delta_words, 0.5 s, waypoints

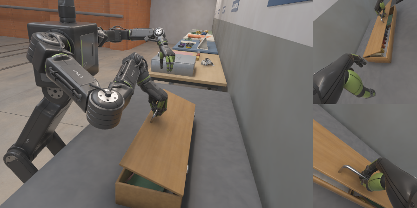R 28 382 798, -2 100 0, 97 2 -22, 0, tips 16 43 124, 24 51 125, 6 49 123, -10 43 55, -22 42 51. L 78 314 1300, 6 100 -8, -46 10 88, 78, tips 15 0 125, 24 -93 126, 6 -93 125, -10 -40 66, -22 -39 59. Base. Camera 1357, 3 39 92, 100 -7 0

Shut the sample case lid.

R left 19 down 36 away 4 tipright 1t502512496i498492497m500496498r500499500l501500500 L right 0t500499500i500500500m500500500r500500500l500500500 B500500500
